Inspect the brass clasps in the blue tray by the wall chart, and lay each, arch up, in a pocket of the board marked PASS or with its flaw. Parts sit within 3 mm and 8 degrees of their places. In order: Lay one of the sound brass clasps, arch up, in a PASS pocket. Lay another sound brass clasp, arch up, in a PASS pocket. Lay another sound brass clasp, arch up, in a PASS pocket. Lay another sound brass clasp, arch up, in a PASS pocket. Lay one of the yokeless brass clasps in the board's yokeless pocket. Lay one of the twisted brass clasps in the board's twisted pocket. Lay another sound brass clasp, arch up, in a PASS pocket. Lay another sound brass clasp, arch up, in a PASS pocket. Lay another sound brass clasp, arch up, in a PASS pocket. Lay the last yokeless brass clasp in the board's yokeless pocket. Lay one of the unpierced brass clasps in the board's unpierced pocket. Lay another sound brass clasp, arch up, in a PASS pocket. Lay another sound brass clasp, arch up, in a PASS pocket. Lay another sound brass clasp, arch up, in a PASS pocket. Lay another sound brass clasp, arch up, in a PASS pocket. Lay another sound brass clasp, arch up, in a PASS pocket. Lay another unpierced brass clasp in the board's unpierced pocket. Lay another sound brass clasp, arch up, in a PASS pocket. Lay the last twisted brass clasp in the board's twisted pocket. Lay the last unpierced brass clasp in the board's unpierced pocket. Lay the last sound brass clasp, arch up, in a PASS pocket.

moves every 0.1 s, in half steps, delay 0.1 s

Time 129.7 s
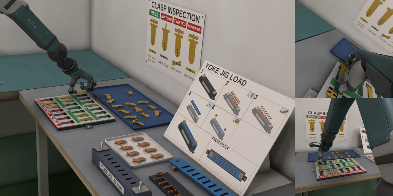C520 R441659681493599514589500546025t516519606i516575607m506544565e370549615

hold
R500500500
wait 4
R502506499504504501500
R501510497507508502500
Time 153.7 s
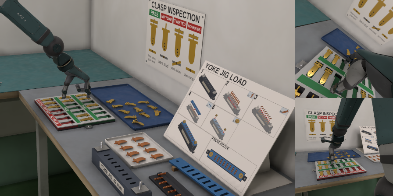C520 R445652659488599504591510540057t515497624i515596625m506544574e367545606

R610498476494508502500
R610500476494506502500
R609498478494506502500
R609498478494504502500
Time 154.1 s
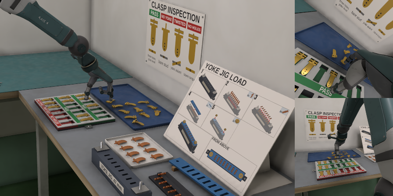C520 R468651654486599500593513534057t515497624i515596625m506544574e382553609

R607498479495504504500
R599500480495502504500
R585502483495500504500
R567504487495500504500
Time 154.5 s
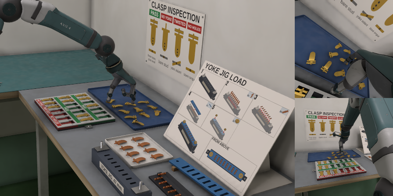C520 R489651651482598496593518531057t515497624i515596625m506544574e397564611

R543510491496498501500
R524514496498498501500
hold
hold
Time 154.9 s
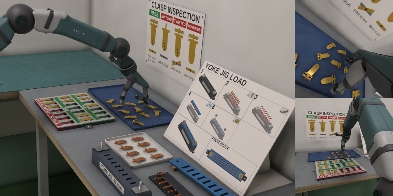C520 R497653649480598493592521532057t515497624i515596625m506544574e402570612

hold
R500500500
hold
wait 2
R500510500
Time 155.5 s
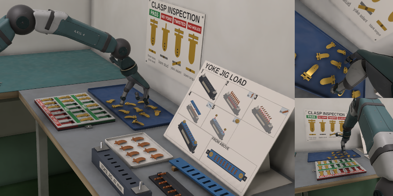C520 R497654649480598493593521532057t515497624i515596625m506544574e402570612

R500518500
R500518500
R498510501500498500500
R488504508
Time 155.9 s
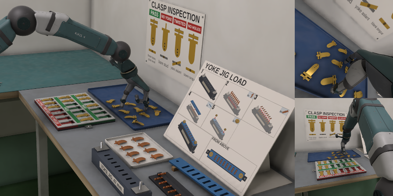C520 R497657649480598493592521532057t515497624i515596625m506544574e403571612

R476500517500496500500
R470498523500494500500
R471500525500494500500
R473500525500494500500
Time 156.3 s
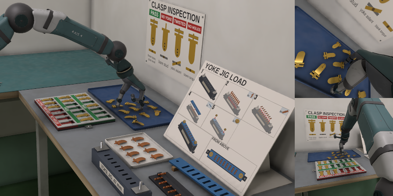C520 R491657654481598492591521536057t515497624i515596625m506544574e400568613

R473500525500494500500
R473500525500494500500
R476498523500496500500
R486494515502500499500
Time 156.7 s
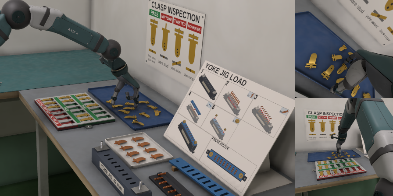C520 R486657658481598492590520539057t515497624i515596625m506544574e397566615

R496490506505506496500t500506500i500494500
R508494497512516492500t500509496i500488490
R515502495519526487500t500512489i500488488
R521516493523528486500t501512483i501490484
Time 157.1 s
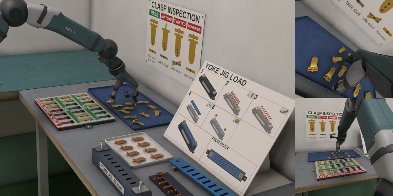C520 R488656658486599501594513531041t515508620i515583617m506544574e395564614

R519526493523528486500t501508495i500499500
R513526493519522487500t499500498i500498495
R507518495516516490500t499499499i500500499
R503508497t499502497i500497497m500500499
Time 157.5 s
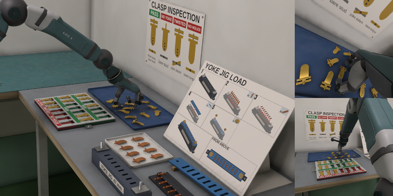C520 R491660658496599516599501516033t515513612i515579610m506544574e395563613

Rt500501496i500499497m500500501
R500500500500500500500t500500501i500499499m500499500
R500500500t500502501i500497499m500500497
Rt500499500i500501500m500501500
Rt500502499i500498499m500500499
Rt500502499i500498499m500500497
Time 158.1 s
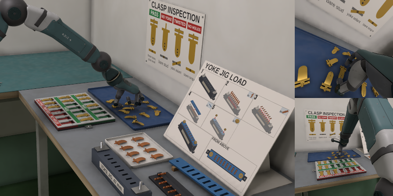C520 R491661658497598518599500515030t515515610i516577608m506544573e395563613

Rm500500497
Rt501499497i500502500m500500503
Rt501499497i500503500m500500504
R500498500
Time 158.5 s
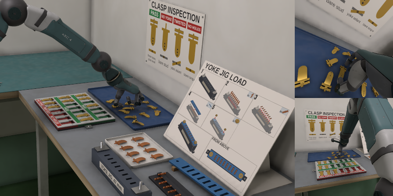C520 R491661658497598518599500515029t516516608i516577608m506543574e395563613

R500490500496496501500
R497480499493494505500t499496504i499505507
R491468493486488509500t500492513i499514517
R483462483481482511500t497484516i499515515
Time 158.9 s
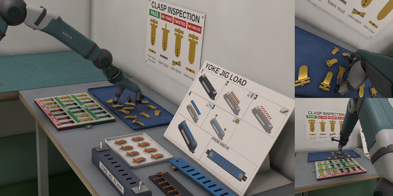C520 R490657657493599512598504519038t516512613i515585618m506544574e394562612

R472472469477478514500t498488511
R466486463478478516500t501491505i500503502
R472496468482482515500t502497501
R482500479487486511500t502498500
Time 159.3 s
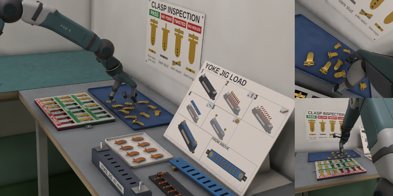C520 R484653650483598496593517532056t516498625i515596625m506544574e392560610

R492500490t499499500
R497500497
Rt499500500
hold
hold
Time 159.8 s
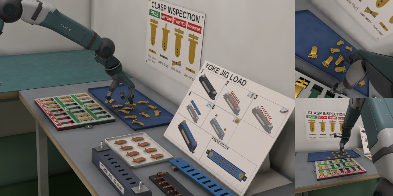C520 R483653649481598493592521534057t515498625i515595626m506544574e392560610

R500510500500498500500
R498518501
R498518501
R499512503
R498506513500498500500
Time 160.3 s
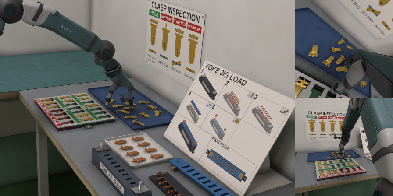C520 R483656649481598492591521535057t515498625i515595626m506544574e393561611

R496500525500496500500
R497492520501498497500
R501486510504504494500t500505500i501495500
R515492512509512490500t500509496i500489491
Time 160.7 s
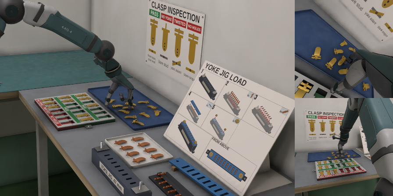C520 R482656652482598493591519536056t515498625i515595626m506544574e392561612

R528506520514516486500t500511490i500490490
R537520525518518485500t501512484i501490484
R534526524518516485500t501508493i500499499
R523524517516514486500t499504499i500495497m500500497
